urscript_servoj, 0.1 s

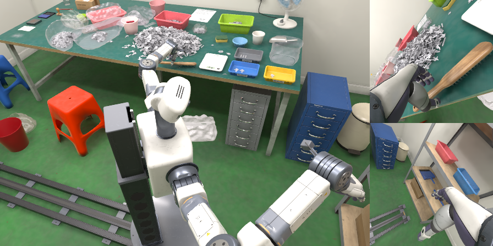R joints 4 118 24 99 112 -75 20, 466 -416 544, 0 0 -100, 100 0 0, 96, tips 15 -12 123, 21 106 124, 4 106 125, -13 107 122, -28 104 102. L joints 41 96 -50 46 75 -51 22, 298 932 271, -13 14 -98, -43 -90 -7, 45, tips 15 -13 124, 21 -73 125, 4 -71 125, -13 -74 122, -28 -99 105. Torso joints 466. Base. Camera -54 -681 1252, 18 69 -70, 96 -28 -3
servoj([0.0635, 2.0670, 0.4217, 1.7284, 1.9543, -1.3066, 0.3490]) # right
rq_move(0) # right
set_thumb([0.015, -0.012, 0.123]) # right
set_index([0.021, 0.106, 0.124]) # right
set_middle([0.004, 0.106, 0.125]) # right
set_ring([-0.013, 0.107, 0.122]) # right
set_little([-0.028, 0.104, 0.102]) # right
servoj([0.7140, 1.6699, -0.8702, 0.8005, 1.3101, -0.8862, 0.3870]) # left
rq_move(136) # left
set_thumb([0.015, -0.013, 0.124]) # left
set_index([0.021, -0.073, 0.125]) # left
set_middle([0.004, -0.071, 0.125]) # left
set_ring([-0.013, -0.074, 0.122]) # left
set_little([-0.028, -0.099, 0.105]) # left
set_torso([0.466])
set_base([0.000, 0.000, 0.0000])

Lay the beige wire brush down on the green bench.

rq_move(146) # left
set_thumb([0.015, -0.019, 0.125]) # left
set_index([0.021, -0.074, 0.125]) # left
set_middle([0.004, -0.075, 0.125]) # left
set_ring([-0.012, -0.075, 0.122]) # left
set_little([-0.028, -0.095, 0.107]) # left
